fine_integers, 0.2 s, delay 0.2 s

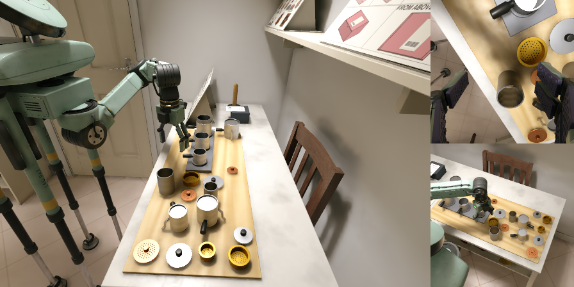R 551 36 170, 0 1 -100, 95 -32 0, 88. Base. Camera 809 -613 584, -13 85 -52, 99 17 3
55109,3578,17018,-25445,-18285,-70,8767,0,0,0

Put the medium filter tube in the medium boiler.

54268,-4260,14312,-25517,-18317,36,8769,-3,-7,0
